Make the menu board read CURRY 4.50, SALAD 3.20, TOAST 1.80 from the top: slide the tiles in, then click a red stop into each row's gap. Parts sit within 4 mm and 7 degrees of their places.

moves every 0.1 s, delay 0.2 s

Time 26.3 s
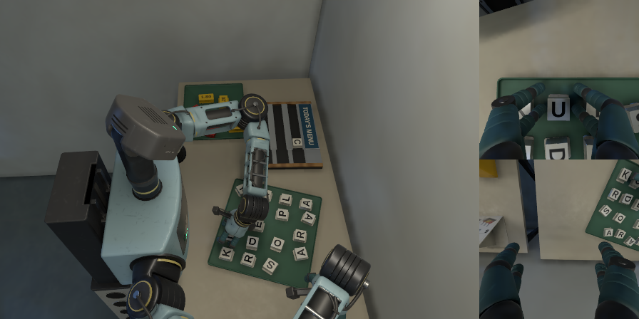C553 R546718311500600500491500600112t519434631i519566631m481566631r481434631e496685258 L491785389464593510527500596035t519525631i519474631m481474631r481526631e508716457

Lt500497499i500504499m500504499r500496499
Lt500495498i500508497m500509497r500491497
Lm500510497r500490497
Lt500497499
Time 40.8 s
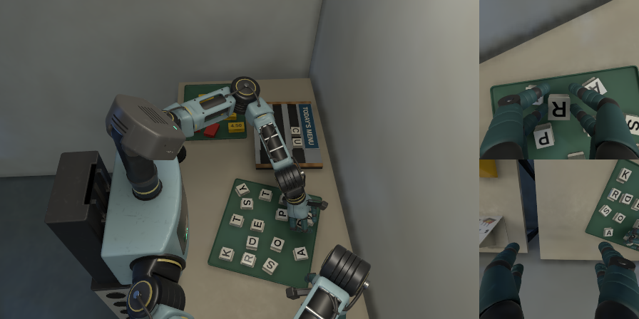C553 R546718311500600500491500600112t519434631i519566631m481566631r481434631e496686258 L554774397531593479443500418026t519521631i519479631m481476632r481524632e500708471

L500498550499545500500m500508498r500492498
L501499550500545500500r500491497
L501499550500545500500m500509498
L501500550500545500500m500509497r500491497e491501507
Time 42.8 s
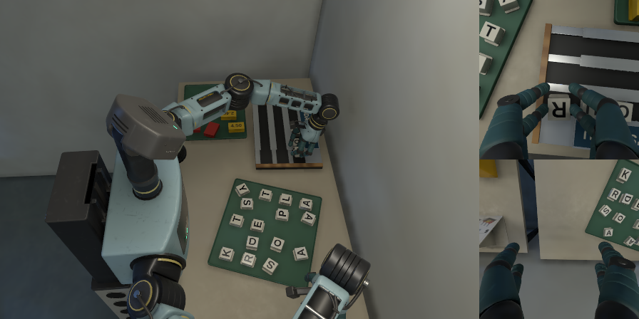C553 R546718312500600500491500600112t519434631i519566631m481566631r481434631e496685258 L553777470462593497494501600027t519521631i519479631m481477631r481524631e498711474

L499500500501501500500
Lm500517495r500482495
hold
Lm500518494
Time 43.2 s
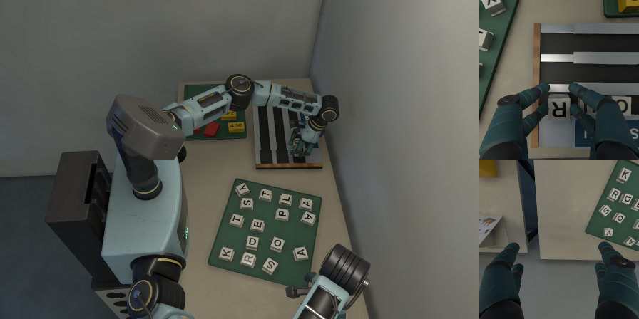C553 R546718312500600500491500600112t519434631i519566631m481566631r481434631e496685258 L553778471462593499498500600027t519521631i519479631m481477631r481523631e498711473

Lr500481494
Lm500519494
L498499499
Lr500480494
Lm500520494
Lr500480493
Lm500521493r500479493
hold
Lt500503500i500497500m500518493r500482493
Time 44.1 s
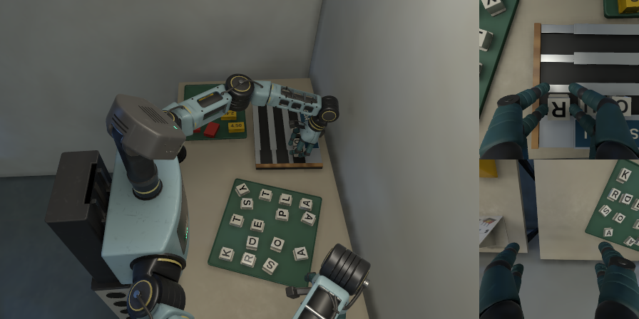C553 R546718312500600500491500600112t519434631i519566631m481566631r481434631e496685258 L553778471462593499498500600027t519521631i519479631m481477632r481523632e498711474

L499504500r500483493
L499510500500501500500i500497500
L499513500m500517494
L499512500r500483494
L499509499
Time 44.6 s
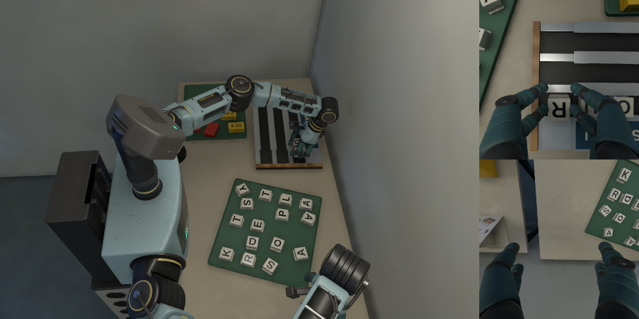C553 R546718312500600500491500600112t519434631i519566631m481566631r481434631e496685258 L553780471462593500498500600032t519524631i519476631m481477631r481523631e499712473

L498506499m500516494r500484494
hold
L498501500
L499500500
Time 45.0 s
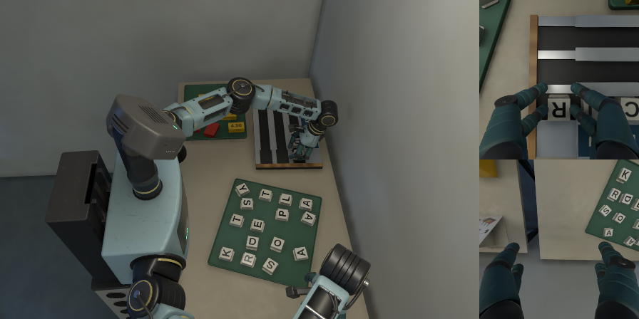C553 R546718312500600500491500600112t519434631i519566631m481566631r481434631e496685258 L553783471462593500499500600033t519524631i519476631m481477631r481523631e499713472

Lm500516495r500485495
Lm500515495
hold
L498500503t500502500i500498500m500513496r500487496
L498500509
L498500518m500512496r500488497
L498500528
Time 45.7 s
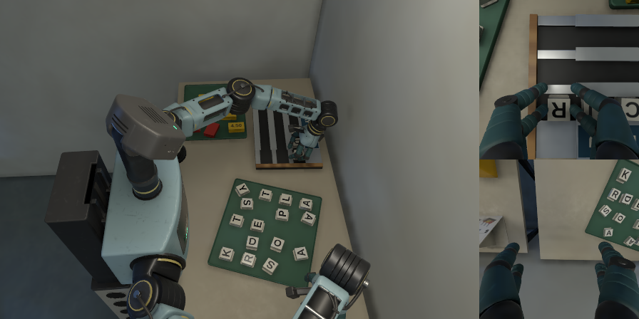C553 R546718312500600500491500600112t519434631i519566631m481566631r481434631e496685258 L553783471462593500499500600035t519525631i519475631m481476631r481523630e499713472

L498500533m500512496r500489497
L498500532r500490497
L498499524m500511497
L498499513r500491498
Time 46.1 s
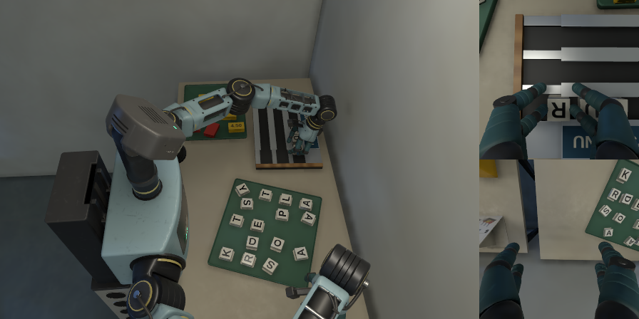C553 R546718312500600500491500600112t519434631i519566631m481566631r481434631e496685258 L553783482462593499498500600037t519526631i519474631m481476630r481523630e499714472

Lm500510497
Lr500492498
hold
L499500500m500509498r500492498
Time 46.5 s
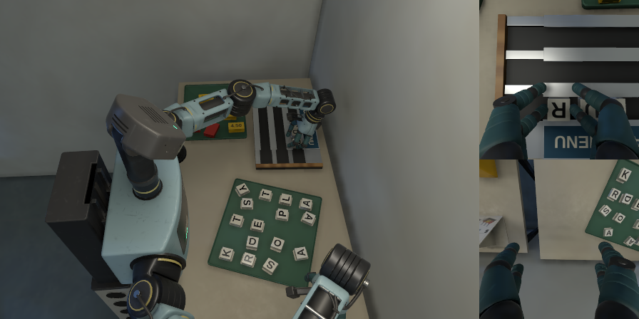C553 R546718312500600500491500600112t519434631i519566631m481566631r481434631e496685258 L552783485462593499499500600037t519526631i519474631m481476630r481524631e500714471

Lr500493499
Lm500508498
Lr500494499
Lt500503500i500497500m500504499r500497499
Lm500503499r500498499
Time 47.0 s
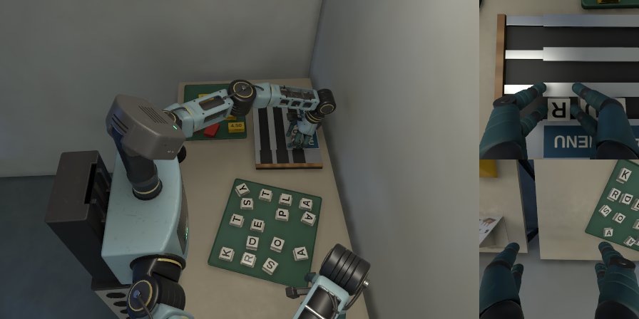C553 R546718312500600500491500600112t519434631i519566631m481566631r481434631e496685258 L553783485462593500499500600038t519527631i519473631m481476630r481524631e500714471

Lm500502499r500499499
Lm500502499r500500499
L498498500m500501500
L498489500m500501500r500501500
L498479499m500499500
L496475493500501500500m500499500r500502501
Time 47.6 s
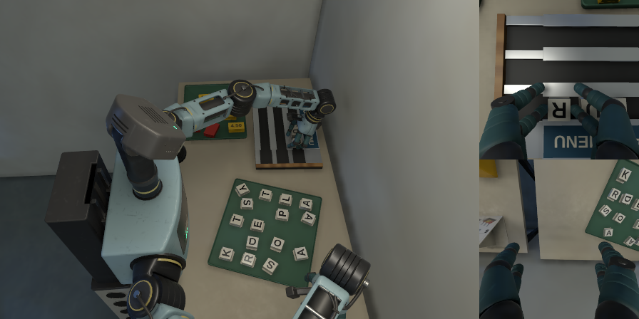C553 R546718312500600500491500600112t519434631i519566631m481566631r481434631e496686258 L553783485462593500499500600042t519529631i519471631m481475630r481526630e500714471

L493477486m500497501r500503501e491484511
L488483474500503500500m500496501e487487515
L483488464499504500500e486490516
L478492452499504501500e486494514
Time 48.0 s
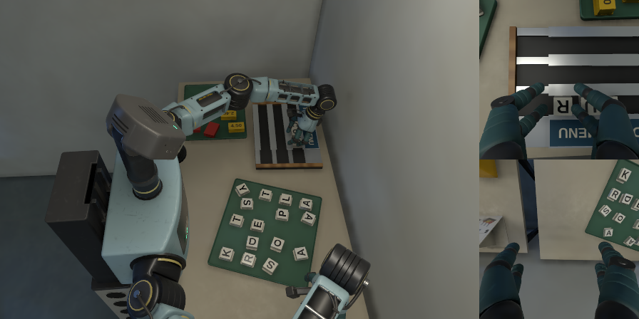C553 R546718312500600500491500600112t519434631i519566631m481566631r481434631e496686258 L551775481463593501500499600042t519529631i519471631m481473631r481528631e496709476

L475494444499504501500
L472497439499504501500
L471499437499505501500
L471500437499505501500
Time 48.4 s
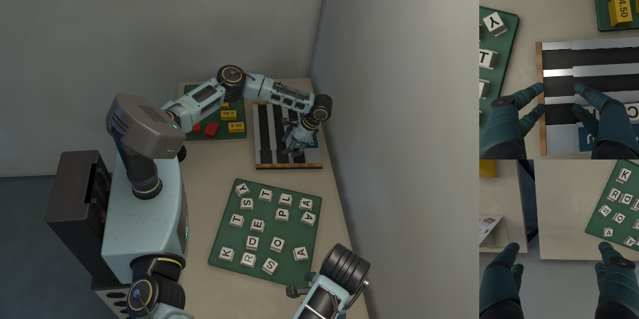C553 R546718312500600500491500600112t519434631i519566631m481566631r481434631e496685258 L543773461463593503506499600042t519529631i519471631m481471631r481528631e491707481

L472500437499504501500e505499496
L472500437499504501500
L472499436499504501500
L472499436499505501500
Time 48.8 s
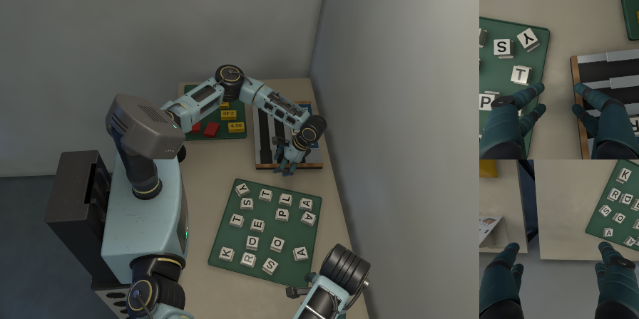C553 R546718312500600500491500600112t519434631i519566631m481566631r481434631e496686258 L535773443463593505511499599042t519529631i519471631m481471631r481528631e492707480

L472499436499504500500
L472500437499504500500
L471500437498504501500e522504474
L471500437498505501500e524503469
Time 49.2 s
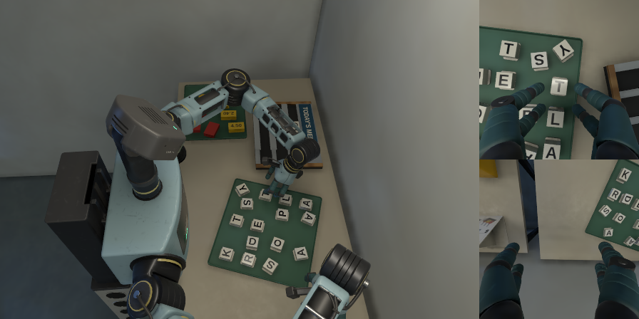C553 R546718312500600500491500600112t519434631i519566631m481566631r481434631e496686258 L525773419464593508517498598042t519529631i519471631m481471631r481528631e497709475

L472500437499505501500e525504464
L472500437499505500500e525506459
L472500436499504500500e524506455
L471502436499504500500e522505452
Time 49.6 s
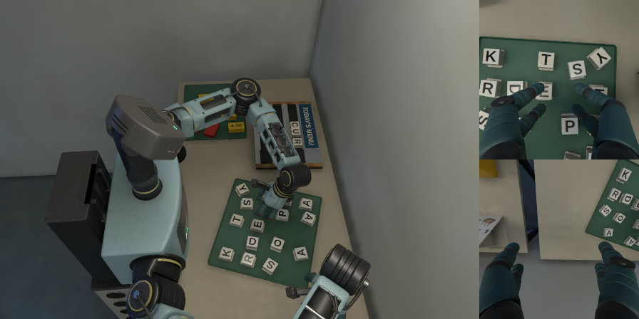C553 R546718311500600500491500600112t519434631i519566631m481566631r481434631e496685258 L517773400464593510523499597042t519529631i519471631m481471631r481528631e506710464

L472503438499504500500
L474506445499504500500
L478507453498504500500
L484509465498504500500
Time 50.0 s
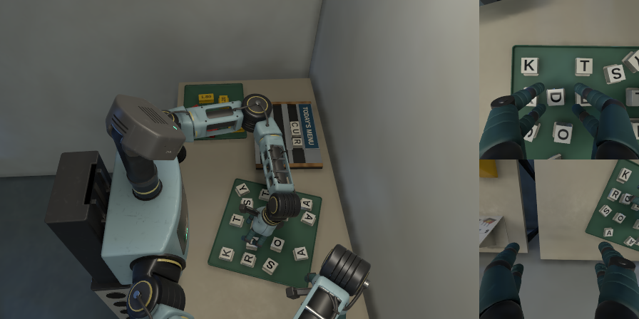C553 R546718311500600500491500600112t519434631i519566631m481566631r481434631e496685258 L509774379464593512528499596042t519529631i519471631m481471631r481528631e513711447

L488508476
L493506487
hold
hold
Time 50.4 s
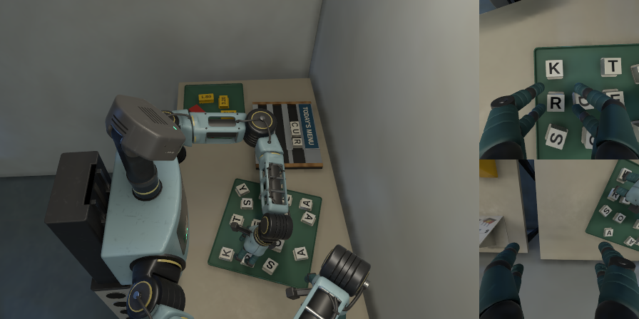C553 R546718311500600500491500600112t519434631i519566631m481566631r481434631e496685258 L504776369464593512531500595042t519529631i519471631m481471631r481528631e514714438

L499500500500500500500
hold
hold
hold
hold
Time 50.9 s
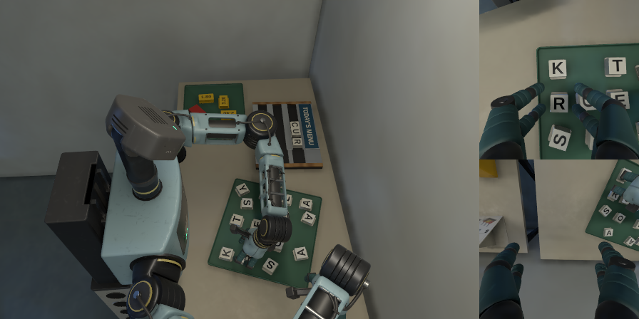C553 R546718311500600500491500600112t519434631i519566631m481566631r481434631e496685258 L504777369464593512531500595042t519529631i519471631m481471631r481528631e514714437

hold
L499500502
hold
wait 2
L499507501
